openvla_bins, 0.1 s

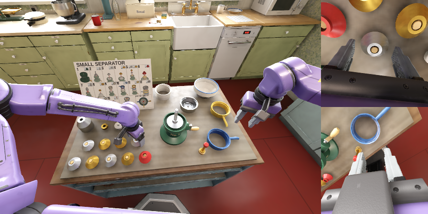R 324 54 489, 0 65 76, 91 31 -27, 40. L -123 160 636, 0 65 76, -77 -48 41, 75. Base. Camera 641, 0 -65 -76

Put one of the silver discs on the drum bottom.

128 128 128 128 128 128 107 128 130 130 128 128 128 203 128 128 128
